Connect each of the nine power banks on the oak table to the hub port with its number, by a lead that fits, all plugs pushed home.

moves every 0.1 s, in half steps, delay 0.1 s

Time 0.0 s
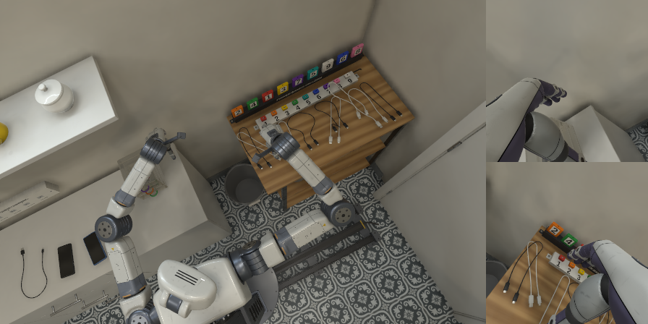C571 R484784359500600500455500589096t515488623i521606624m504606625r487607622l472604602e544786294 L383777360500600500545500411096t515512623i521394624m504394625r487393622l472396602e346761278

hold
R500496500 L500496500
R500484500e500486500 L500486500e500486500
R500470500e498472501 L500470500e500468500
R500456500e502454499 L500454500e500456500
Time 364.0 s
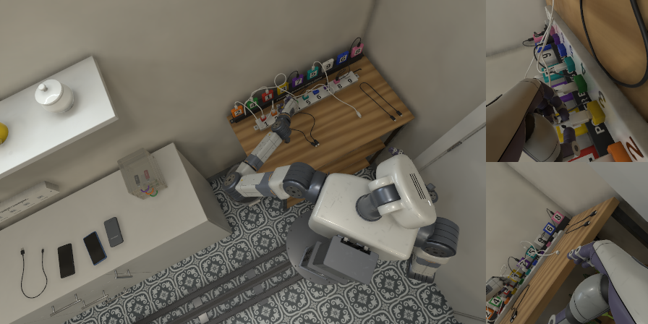C571 R617854360408498539539498592096t515488623i521606624m504606625r487607622l472604602e626840244 L500842437460545580411500455004t517470607i519446608m507456574r490460567l479461560e447816325

L495520497t502481491i503516489r500500497
L493522495t502481489i503518488m500500497r500500497l501500497
L492528496m500500497r500500497l501499498
L492530496t502481489m500500497r500500497l501499498
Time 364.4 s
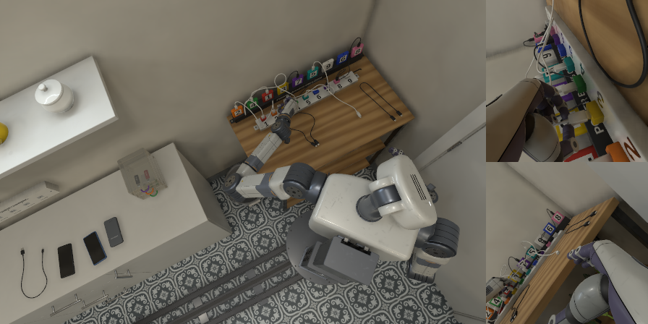C571 R617854360408498539539498592096t515488623i521606624m504606625r487607622l472604602e626840244 L500842437460544580411500455000t517466606i519445607m507456571r490460563l479461557e447816324

L490536498m500500497r500500497l500500498
L490540498t502482489m500500497r500500497l500500498
L489542496
L489544496t503486492i503516491m500500497r500499497l500499498
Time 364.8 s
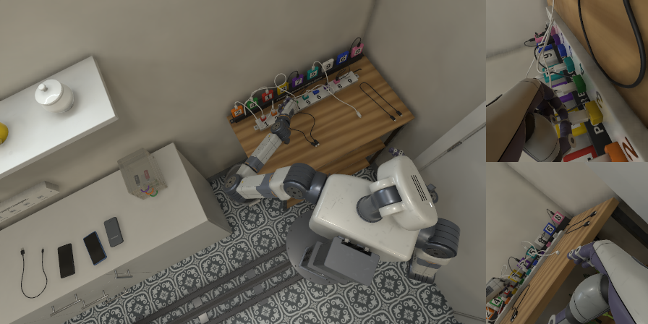C571 R617854360408498539539498592096t515488623i521606624m504606625r487607622l472604602e626840244 L500842437460543581410501455000t517461603i519448605m507456568r490460561l479460554e448816323

hold
hold
Lm500499498r500499499l500499499
hold
L489546499t504485491i504517489r500499499l500499499
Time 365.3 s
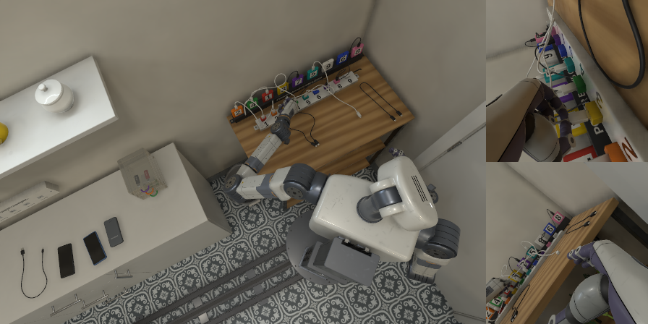C571 R617854360408497539539498592096t515488623i521606624m504606625r487607622l472604602e626840244 L500842437461543581410502456000t517460604i519448606m507456564r490459557l478459552e448817323

L486548499
L484550500
Li504518489r499499499
hold
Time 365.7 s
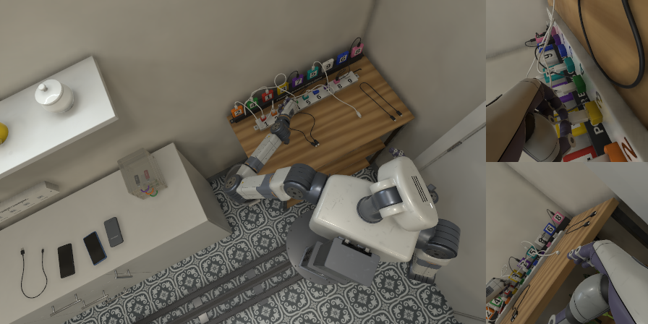C571 R617854360408497539539498592096t515488623i521606624m504606625r487607622l472604602e626840244 L500843437461544581410502456000t517461604i519448606m507455563r490458556l478458551e448817323

hold
hold
L492534499t503486492i503516491m500500501r500499501
L494524499t502495498i501505497m500501505r500500503l501502503
L497512500t501505502i499492501m499501509r500502508l501502506
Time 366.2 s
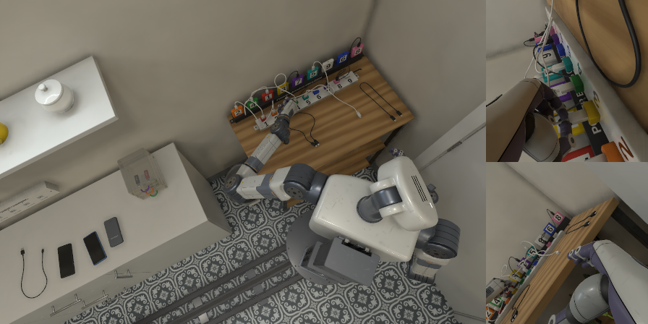C571 R617854360408498539539498592096t515488623i521606624m504606625r487607622l472604602e626840244 L500843437461544581410502456000t517461604i519448606m507455563r490458556l478458551e448816323

L498504501t501510503i498488501m499501506r500501506l501502507
L501500502t501511503i498487502m500500504r500501503
L502496499500500500500t500509501i498490501m500500504r500500502l500501503
L510484484491500495500t500502500i500497501m500500505r500500502
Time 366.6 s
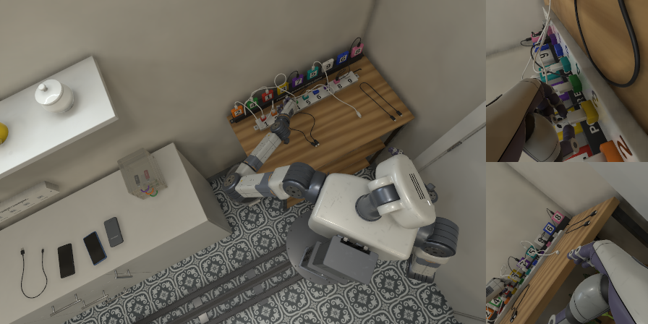C571 R617854360408498539539499592096t515488623i521606624m504606625r487607622l472604602e626840244 L499844437460545579411500455007t518469607i518437607m506457570r490459563l479460558e447816324

L519474466478500489500t500499499i500501500m500499506r500500502
L539464456466500484500m500500502r500500502
L557466453458500480500m500500499
L586476469455500477500i500501500r500501501
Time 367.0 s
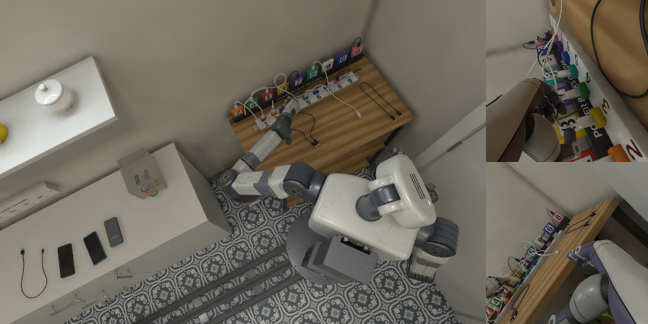C571 R617854360408498539539498592096t515488623i521606624m504606625r487607622l472604602e626840244 L502840433462554575411500455011t518471607i517434608m506456576r490459565l478461559e442809328

L608490487454502478500e540510596
L621500502454500478500
L624504510457500479500
L625504511458500477500
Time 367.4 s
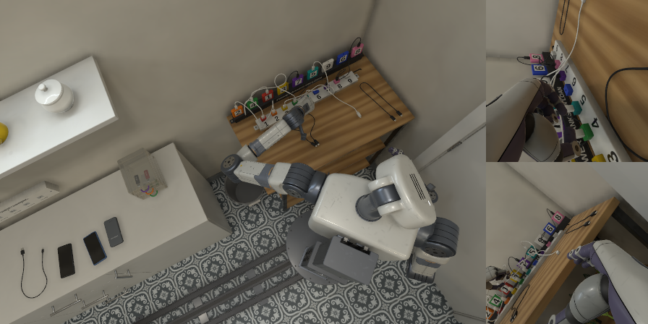C571 R617854360408498539539498592096t515488623i521606624m504606625r487607622l472604602e626840244 L523837427473581552411499455010t518470606i518435608m506457574r490460566l478461559e448809345

L627504510458502477500
L625504511457502479500
L625506511457502479500
L624506513458500477500
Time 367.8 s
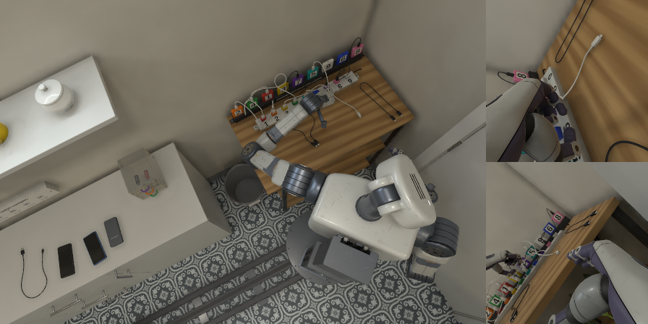C571 R617854360408498539539498592096t515488623i521606624m504606625r487607622l472604602e626840244 L548839428486596526410499456010t518471606i518435608m506457574r490460566l478461559e469818361

L623508511458500477500
L620514511455500477500
L614524510454500475500
L591546511454500475500
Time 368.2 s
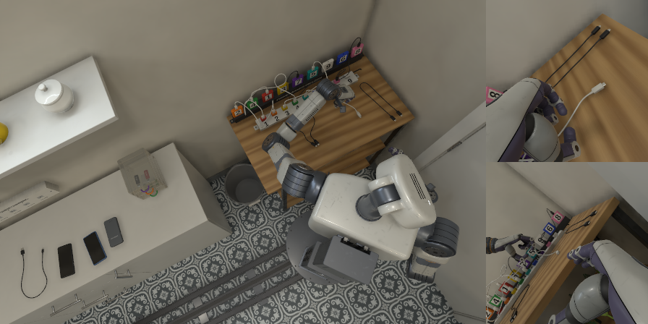C571 R617854360408498539539498592096t515488623i521606624m504606625r487607622l472604602e626840244 L573841429501600496410499457010t518471606i518435608m506457574r490460566l478461559e492820371

L567564510455500477500
L535566508464500481500
L514558504472500484500
L500536503
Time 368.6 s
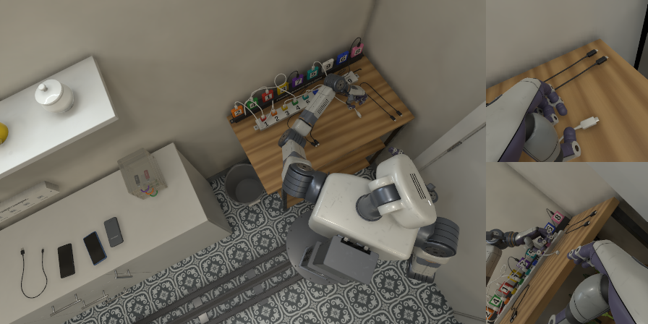C571 R617854360408498539539499592096t515488623i521606624m504606625r487607622l472604602e626840244 L588851429515593466410499457010t518470606i518435608m506457574r490460566l478461559e508820374

L498516501495498497500
hold
hold
L508510481
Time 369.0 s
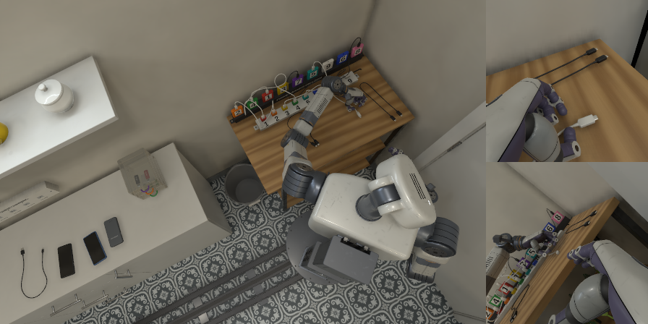C571 R617854360408498539539499592096t515488623i521606624m504606625r487607622l472604602e626840244 L589855429519590460410500457010t518470606i518435608m506457574r490460566l478461559e510820374

L517522463
L518532465
L509532482
L502522496
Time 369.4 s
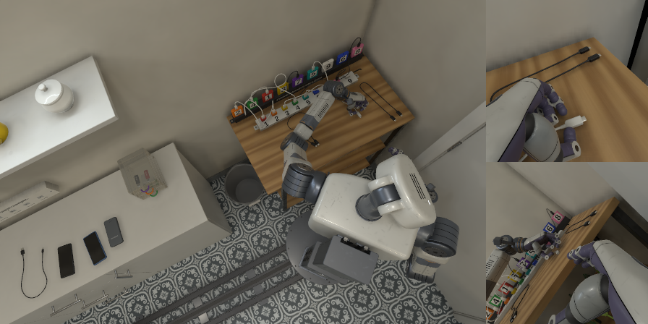C571 R617854360408498539539498592096t515488623i521606624m504606625r487607622l472604602e626840244 L591859424519590460410500457010t518470606i518435608m506457574r490460566l478461559e510823370

hold
hold
Lt499496500i500505500
hold
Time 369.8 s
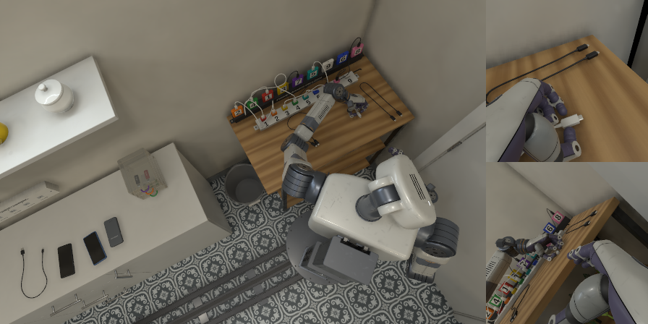C571 R617854360408498539539498592096t515488623i521606624m504606625r487607622l472604602e626840244 L591861424520590461410501457010t518471606i518435607m506457574r490460566l478461559e510824370

hold
Lt500497500i501505500
hold
Lt499502501i500504501
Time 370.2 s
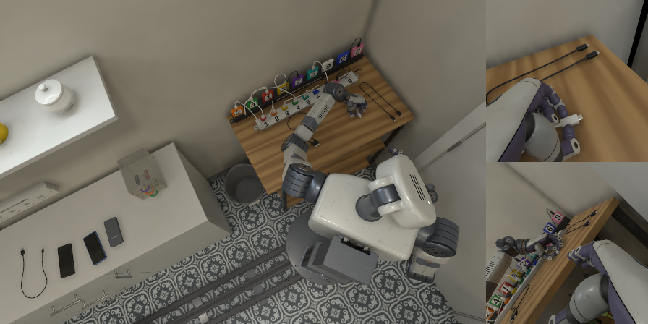C571 R617854360408498539539498592096t515488623i521606624m504606625r487607622l472604602e626840244 L591861424519590461410501457003t518467606i518441607m506457574r490460566l478461559e510824370

Lt500501500i500501500
Lt500497498i501503498m500500498r500499498l501499498
Lt500493497i501505497m500500497r500500497
Lm500500497l501499497
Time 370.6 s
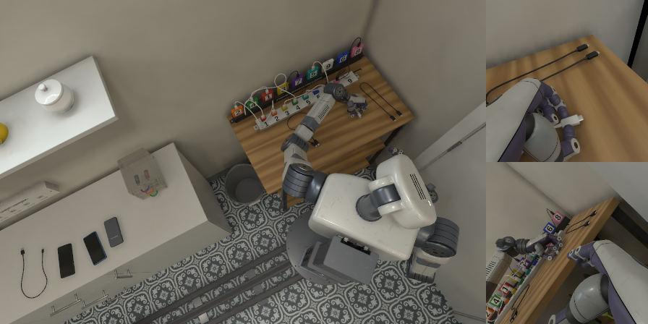C571 R617854360408498539539498592096t515488623i521606624m504606625r487607622l472604602e626840244 L592861424519590461410501457003t518467605i519442607m506457573r490460565l479461558e510824370

Lt500493498i501507497m500500497r500500497
Lm500500497r500500497l500500498
L497494500501500502500m500500497l500500498
L493468501504500505500m500500497r500500497l500500498
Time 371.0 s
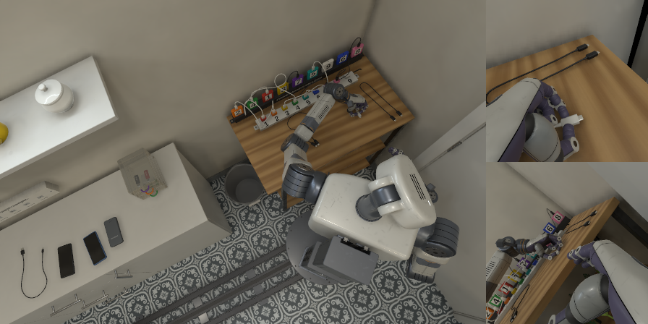C571 R617854360408498539539498592096t515488623i521606624m504606625r487607622l472604602e626840244 L591861424520590461410501457002t518466606i519442607m506457569r490460562l479460556e510824370

L478438505513502507500t500495498m500500497l500499498
L453416512529504513500t500497499i500504498m500500497r500499497l500499498e456488510
L426420517544510516500t500496498i500505498m500500497r500499497l500499498
L401430524554516515500t500495498l500499498
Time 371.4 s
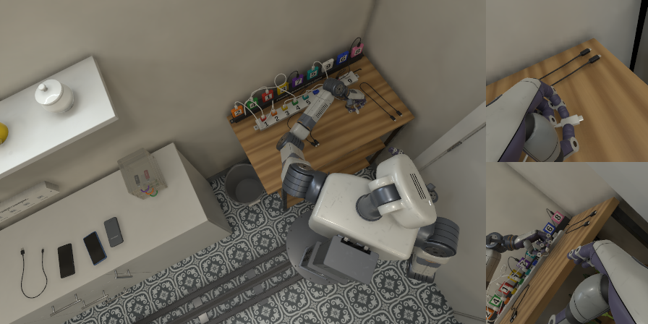C571 R617854360408498539539499592096t515488623i521606624m504606625r487607622l472604602e626840244 L585849426513595473409501458002t518466606i519442608m506456566r490459558l478459553e505822371

L387446525556520511500i501506496m500499498r500499498l500499498
L378454527558520507500t501494497i502507496
L375458527558518507500t501493497m500499499r500498499
L375458527556510509500t501494497i501507496
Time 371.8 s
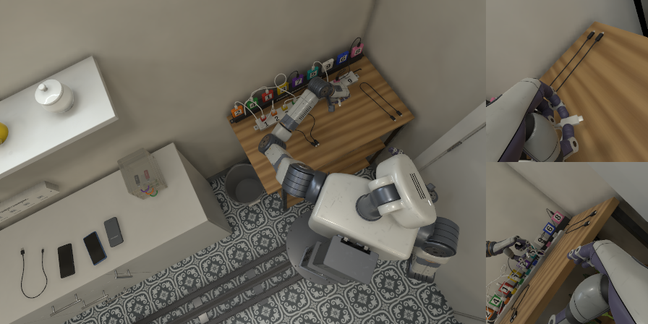C571 R617854360408498539539499592096t515488623i521606624m504606625r487607622l472604602e626840244 L562838432505599511404508472002t518466606i519442608m506456563r490458556l478458551e485820369

L375460527554498510500e395478447
L378460527553486514500e407480439
L379462529550476521500e424482441
L380462531548466528500e441486447
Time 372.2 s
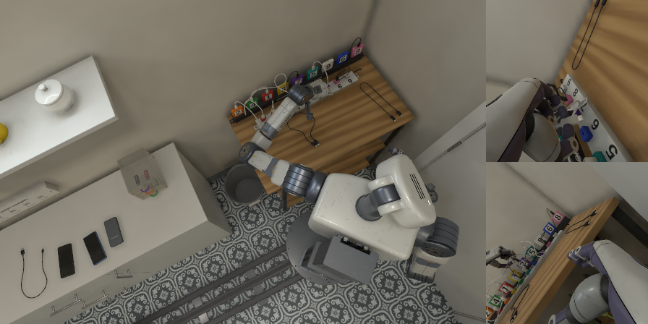C571 R617854360408498539539498592096t515488623i521606624m504606625r487607622l472604602e626840244 L538830439496589546404510472002t518466606i518442608m506455563r490457556l478458551e464815359

L382464532545460530500e459496453
L383464534545460533500e475504456
L389478541546464535500e489516458
L402502551549470535500e507530458
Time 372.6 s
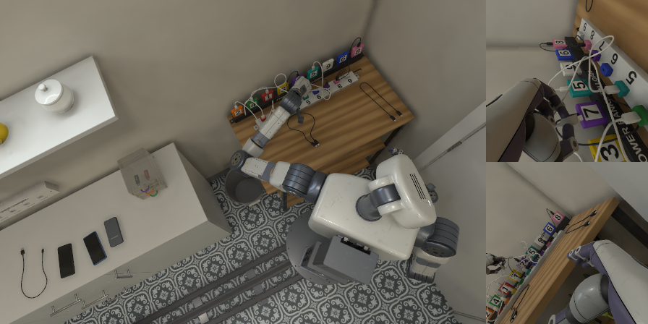C571 R617854360408498539539499592096t515488623i521606624m504606625r487607622l472604602e626840244 L513822446466567566413503451002t518466606i518442608m506455563r490457556l478458551e455814349

L423526555545478530500
L451538550535488523500
L475536536523496515500
L492522519
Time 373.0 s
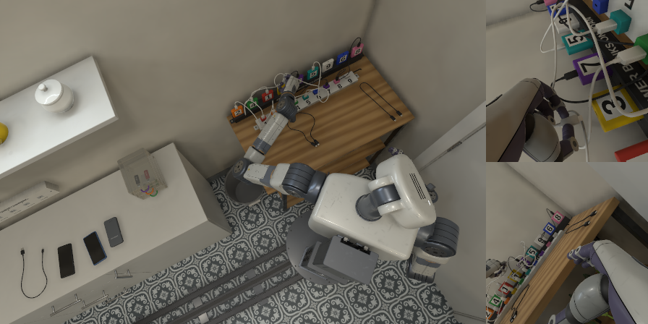C571 R617854360408498539539499592096t515488623i521606624m504606625r487607622l472604602e626840244 L499825457447539575419503442002t518466606i518442608m506455563r490457556l478458551e457820342

Lt500495498i501506497
Lt500497499i501504498
Lm500500501r500500501l501501501
hold
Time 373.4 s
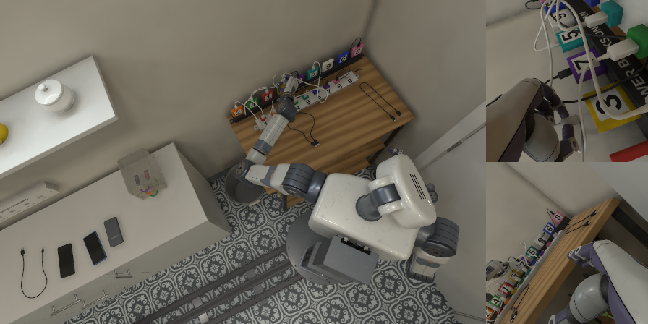C571 R617854360408498539539498592096t515488623i521606624m504606625r487607622l472604602e626840244 L498826458446536576419503442002t517466606i518442608m506455563r490457556l478458551e459822341

Lm500500502
hold
hold
L500504500500502497500r500501501l500500501
L500508500502508493500
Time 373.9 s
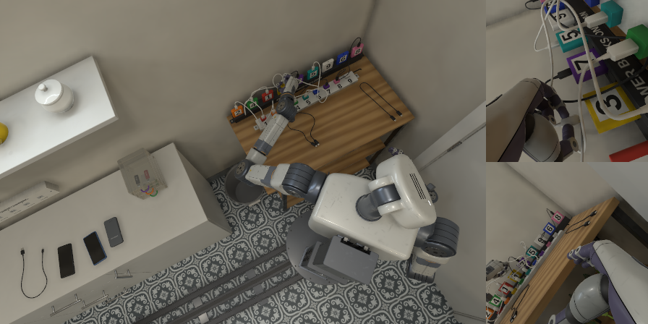C571 R617854360408498539539499592096t515488623i521606624m504606625r487607622l472604602e626840244 L498826458447536576419503442002t517466606i519442608m506455565r490457557l479459552e459822341

L499512498502512490500
L497512500503512487500
L500508500502510490500
L500504500
